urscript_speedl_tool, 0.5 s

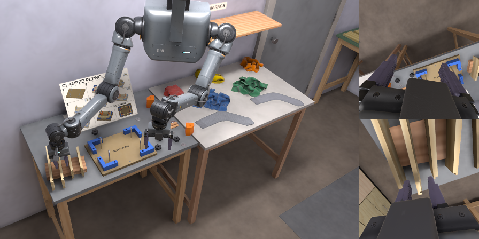R -470 1301 1152, 1 100 0, 93 0 37, 38. L -5 1102 1119, 0 100 -1, -100 0 -1, 94. Base. Camera 1420, 5 64 76, 100 -8 0

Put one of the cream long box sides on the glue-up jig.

speedl(in_tool([-0.002, -0.012, 0.036, -0.01, 0.00, 0.02]), a=5) # right
rq_move(153) # right
speedl(in_tool([0.000, 0.000, 0.000, 0.00, 0.00, 0.00]), a=5) # left
rq_move(0) # left
set_base([0.000, 0.000, 0.000])
